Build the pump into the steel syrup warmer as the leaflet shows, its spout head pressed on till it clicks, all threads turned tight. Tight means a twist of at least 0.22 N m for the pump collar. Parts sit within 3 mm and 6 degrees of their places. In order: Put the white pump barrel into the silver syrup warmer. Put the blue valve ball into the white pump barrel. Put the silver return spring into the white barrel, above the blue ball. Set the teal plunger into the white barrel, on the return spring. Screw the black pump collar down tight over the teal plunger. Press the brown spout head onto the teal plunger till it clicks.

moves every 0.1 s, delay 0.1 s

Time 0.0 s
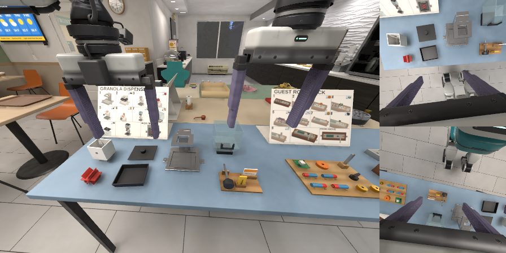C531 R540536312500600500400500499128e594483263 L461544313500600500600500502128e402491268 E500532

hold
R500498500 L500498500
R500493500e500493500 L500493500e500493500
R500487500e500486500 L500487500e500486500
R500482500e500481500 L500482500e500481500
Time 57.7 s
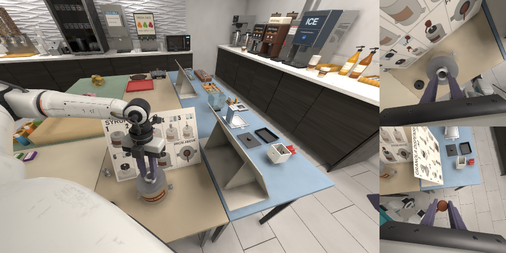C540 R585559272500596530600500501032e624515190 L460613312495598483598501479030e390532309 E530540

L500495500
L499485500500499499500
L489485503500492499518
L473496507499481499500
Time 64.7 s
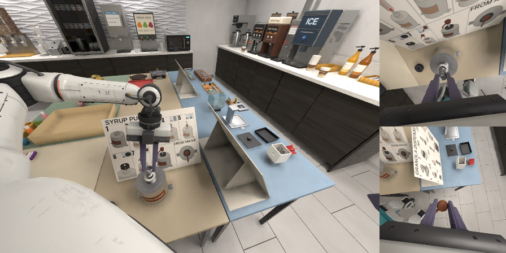C540 R585559272500596530600500501032e624514190 L461603313487594469598517511024e398526316 E530540

L502503500
L504501500
L503501500
L500502501
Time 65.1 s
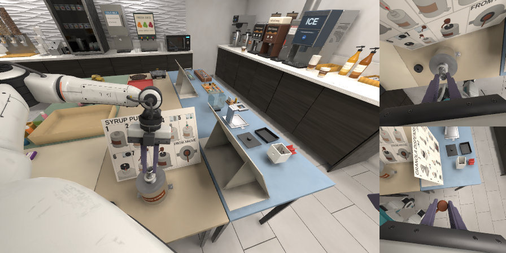C540 R585559272500596530600500501032e624514190 L462604313487594469598518511024e399526316 E530540

L499503501501500497500
L499503500501500496500
L499502500
L500501500500500499500
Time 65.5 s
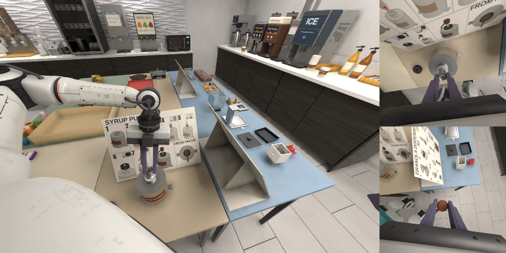C540 R585559272500595530600500501032e624514190 L462606313490595470598514511024e397527315 E530540

hold
hold
L499501500500500495500
L497502500501500491500
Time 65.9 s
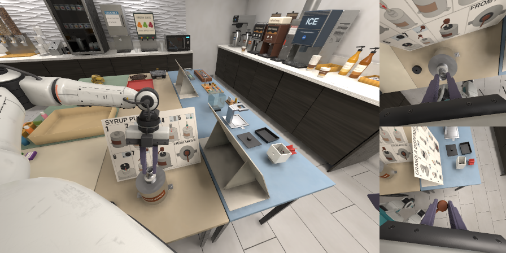C540 R585559272500596530600500501032e623514190 L461606313492595470599511511024e395528313 E530540

L497503500501500491500
L497504500501500493500
L498508500500500496500
L499512499
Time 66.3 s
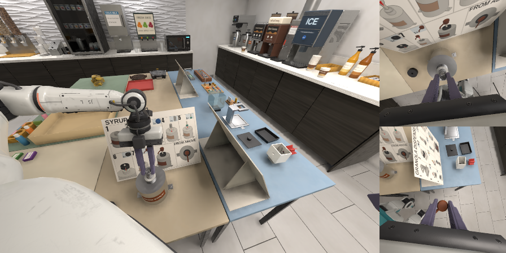C540 R585559272500595530600500501032e624514190 L460608313503596471599500511024e388532307 E530540

L500512500500500500500
L500509500
L500504500
L500501500
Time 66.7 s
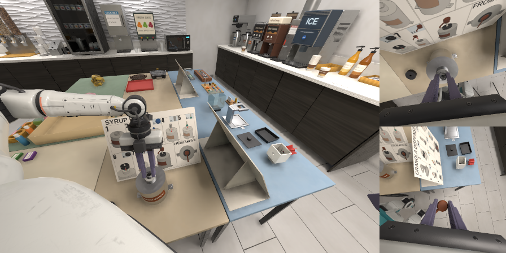C540 R585559272500596530600500501032e624514190 L460612313503596471599500511024e388533307 E530540

hold
hold
L500500500500500500519
hold
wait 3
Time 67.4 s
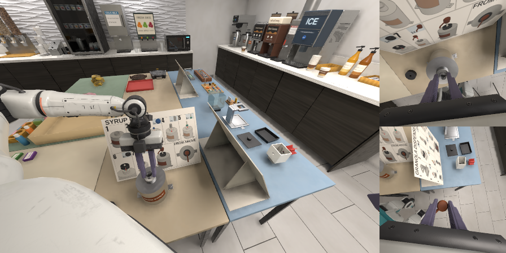C540 R585559272500596530600500501032e624514190 L460612313503596471599500511043e388533307 E530540

hold
L500495500
L500485500
L496474506501494500492
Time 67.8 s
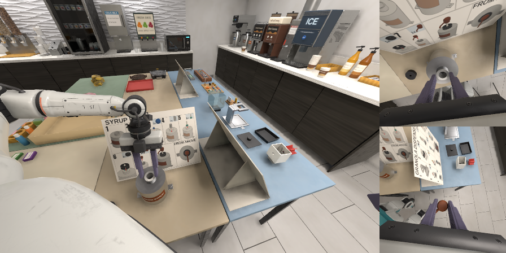C540 R585559272500596530600500501032e624514190 L460610313503596471599500511043e388532307 E530540

L489466515501483501500
L482460524501475502500
L477458529502470502500
L473460533502469502500
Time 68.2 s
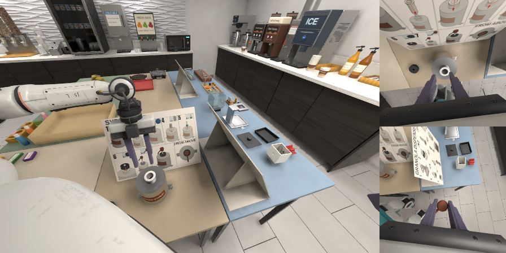C540 R585559272500595530600500501032e624514190 L454595320510596475592501538039e381534299 E530540

L468464536501472501500
L464471538500476501500
L461478540499480501500
L460482542499482500500
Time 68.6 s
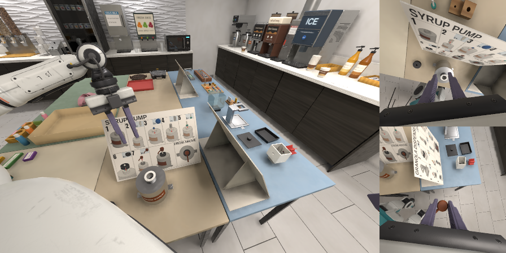C540 R585559272500595530600500501032e624514190 L440580336518597482570501572035e379536295 E530540

L458485542500483500500
L457487542500484500500
L458487542500484500500
L458494542500482500500
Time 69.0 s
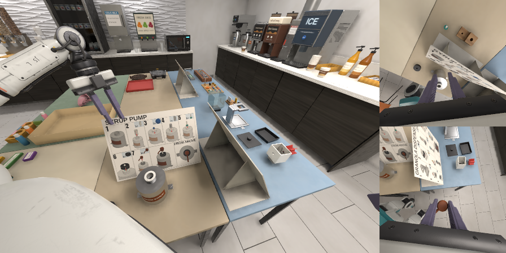C540 R585559272500595530600500501032e624514190 L421573354524596485549501587035e381533298 E530540

L458504542500480500500e510488512
L462519540500477500500e509491509
L468536534501475501500
L476550525501476501500
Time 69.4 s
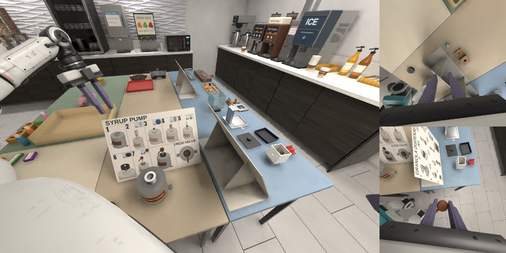C540 R585560272500596530600500501032e624515190 L405578370529595493519502598035e384531302 E530540

L485557517502478501500
L490561511502479501500
L493561508502480501500
L496559507501482501500
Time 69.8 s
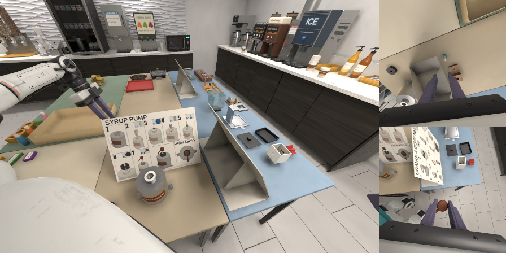C540 R585559272500595530600500501032e624515190 L399602377530595503486501599035e381536299 E530540

L498554506501486500500
L500543505501490500500
L502530504
L503518502
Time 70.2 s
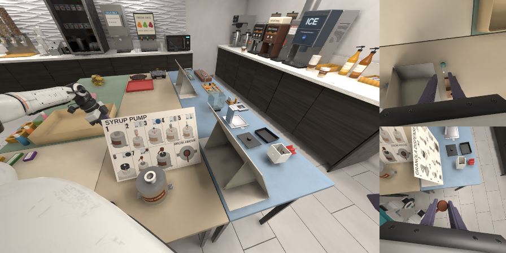C540 R585559272500595530600500501032e624514190 L398622379528595509468501595035e383538301 E530540

hold
hold
L500500500
hold
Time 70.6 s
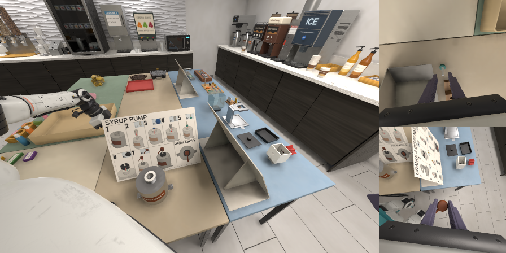C540 R585559272500595530600500501032e624515190 L399625380528596509468500595035e383538302 E530540

L501504501
L503510502
L504515502
L504517502
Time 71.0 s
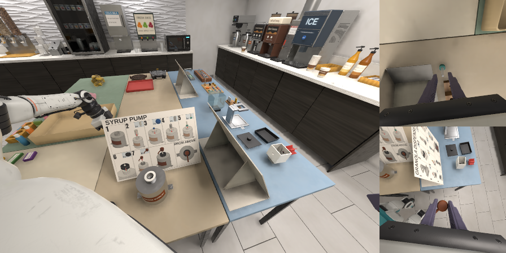C540 R585559272500595530600500501032e624514190 L400629380528596509468500595035e385538304 E530540

L504516502
L504514501
L503509501
hold
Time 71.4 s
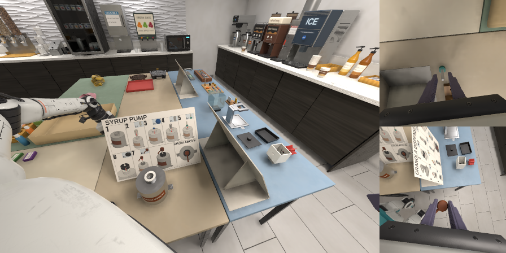C540 R585559272500596530600500501032e624514190 L401635381528596509468500595035e387540306 E530540

hold
L500500500500499500466
hold
hold
hold
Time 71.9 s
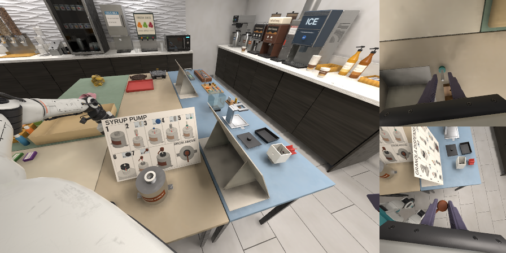C540 R585559272500596530600500501032e624514190 L401635381528596510467500595031e387540306 E530540

hold
hold
hold
hold
L500490500
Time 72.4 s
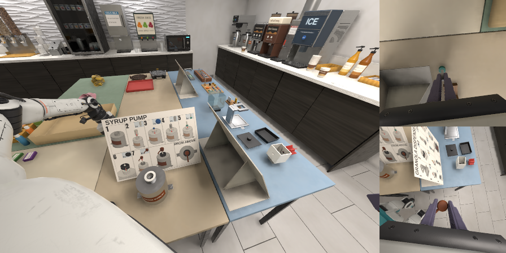C540 R585559272500596530600500501032e624514190 L401635381528596510467500595009e387540306 E530540

L498479497500502500500
L493469485501510501500
L487465472501518502500
L482463461500525502500
